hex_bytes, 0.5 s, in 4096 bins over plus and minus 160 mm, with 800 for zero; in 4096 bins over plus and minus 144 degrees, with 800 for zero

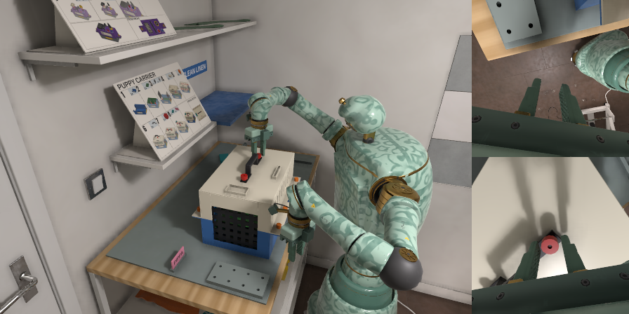R 84 575 1168, -1 100 -1, 78 1 62, 34. L 174 709 743, 0 100 -2, 73 1 68, 30. Base. Camera 1728, -1 45 89, 100 1 0

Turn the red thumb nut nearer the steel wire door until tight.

7FA7F67FE8008045E0D1B800800800800800800B90800800800
